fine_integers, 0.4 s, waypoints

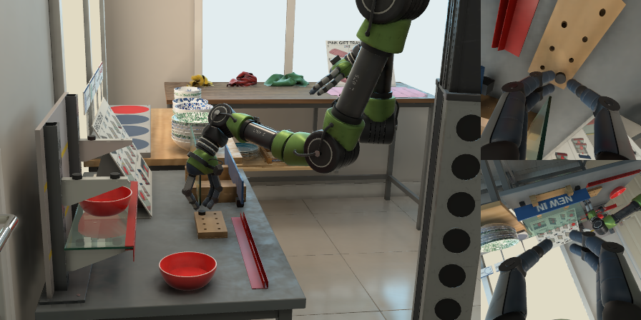R 275 -432 264, 64 55 -53, -46 83 31, 25, tips 0 -22 145, 12 21 146, -12 20 146. L 535 29 11, 0 0 -100, 71 70 0, 18, tips 0 18 145, 12 -17 147, -12 -17 147. Base. Camera 130 1567 591, 18 -94 -28, -98 -20 2
27468,-43165,26422,-3734,21708,6262,2510,0,-2154,14522,1152,2098,14630,-1151,2035,14606,53549,2895,1069,12133,28967,-3,1768,0,1792,14532,1151,-1705,14674,-1152,-1667,14655,0,0,0

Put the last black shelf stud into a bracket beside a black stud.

27455,-43167,26425,-3736,21706,6256,2526,0,-2169,14528,1152,2109,14625,-1151,2045,14601,53850,2920,-665,12269,28941,14,1763,0,1799,14529,1151,-1686,14684,-1151,-1678,14650,23,-13,0
